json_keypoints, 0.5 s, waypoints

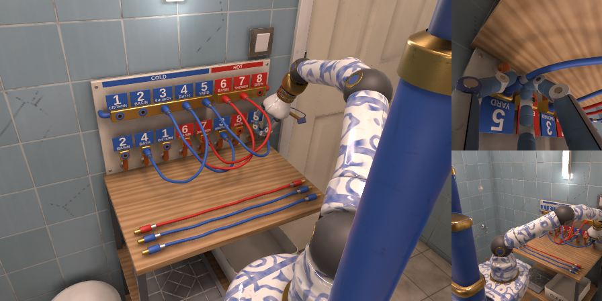R 637 -269 91, 33 28 -90, -24 95 20, 7, tips 0 -24 145, 4 2 146, -6 2 148. Base. Camera -172 389 675, 71 -46 -54, -52 -85 4
{"arm": {"points": [598.3, -302.3, 199.4, 640.7, -281.9, 88.2, 634.2, -256.6, 93.5], "thumb": [0.0, -23.9, 144.8], "index": [3.5, 1.6, 146.0], "middle": [-5.7, 2.4, 147.8]}, "base": [0.0, 0.0, 0.000]}

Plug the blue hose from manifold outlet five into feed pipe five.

{"arm": {"points": [617.0, -303.7, 199.6, 666.4, -305.5, 84.4, 648.6, -236.7, 98.4], "thumb": [0.0, 12.6, 121.3], "index": [-38.5, -22.4, 91.0], "middle": [39.3, -22.6, 87.8]}, "base": [-0.4, 0.1, -0.001]}
